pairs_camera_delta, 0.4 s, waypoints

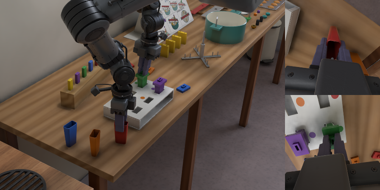R 2 -95 1759, -17 84 52, -84 -40 37, 12. L -73 103 1515, -4 85 53, -22 50 -83, 25. Base. Camera 969, 4 -85 -53

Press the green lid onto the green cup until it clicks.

R: position x=-1 y=+4 z=+3 rotation rx=-0.1 ry=+3.4 rz=-5.7 grip=-12 | L: position x=+0 y=+0 z=+0 grip=-3 | base forward=+0 left=+0 turn_left=+0.0
